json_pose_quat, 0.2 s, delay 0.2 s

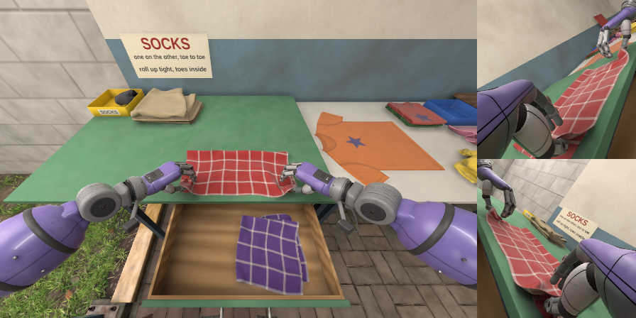R 459 -159 850, 36 35 -86, 63 59 50, 22, tips 15 28 125, 21 65 125, 4 65 125, -12 66 121. L 462 160 849, 36 -35 -86, -62 60 -50, 21, tips 15 -29 124, 21 -65 125, 4 -65 125, -13 -65 122. Base. Head 0 48. Camera 174 0 1283, 67 0 -74, 0 -100 0
{"right": {"position": [0.459, -0.159, 0.850], "rotation": [0.101, 0.382, 0.887, 0.239], "gripper": 0.022, "thumb": [0.015, 0.028, 0.125], "index": [0.021, 0.065, 0.125], "middle": [0.004, 0.065, 0.125], "ring": [-0.012, 0.066, 0.121]}, "left": {"position": [0.462, 0.160, 0.849], "rotation": [0.101, -0.377, 0.889, -0.240], "gripper": 0.021, "thumb": [0.015, -0.029, 0.124], "index": [0.021, -0.065, 0.125], "middle": [0.004, -0.065, 0.125], "ring": [-0.013, -0.065, 0.122]}, "base": [0.000, 0.000, 0.000], "head": [-0.001, 0.837]}

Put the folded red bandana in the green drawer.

{"right": {"position": [0.449, -0.158, 0.850], "rotation": [0.101, 0.375, 0.890, 0.236], "gripper": 0.033, "thumb": [0.015, 0.022, 0.125], "index": [0.021, 0.071, 0.125], "middle": [0.004, 0.071, 0.125], "ring": [-0.012, 0.071, 0.121]}, "left": {"position": [0.452, 0.160, 0.850], "rotation": [0.099, -0.370, 0.892, -0.241], "gripper": 0.033, "thumb": [0.015, -0.022, 0.124], "index": [0.021, -0.071, 0.126], "middle": [0.004, -0.071, 0.125], "ring": [-0.013, -0.071, 0.122]}, "head": [-0.001, 0.835]}
